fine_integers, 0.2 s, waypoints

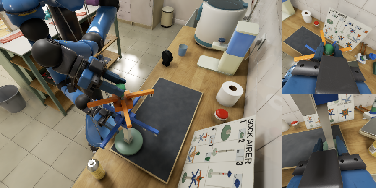R 603 -156 1152, 92 30 -26, 31 -95 0, 45. L 645 -143 1458, 61 57 -55, 68 -73 0, 35. Base. Camera 947 -328 1832, -48 44 -76, 68 73 0
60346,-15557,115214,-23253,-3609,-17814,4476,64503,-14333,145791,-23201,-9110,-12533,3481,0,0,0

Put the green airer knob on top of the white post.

60900,-15366,115078,-23253,-3610,-17816,4477,64523,-14131,145446,-23125,-9054,-12589,2392,-7,6,1
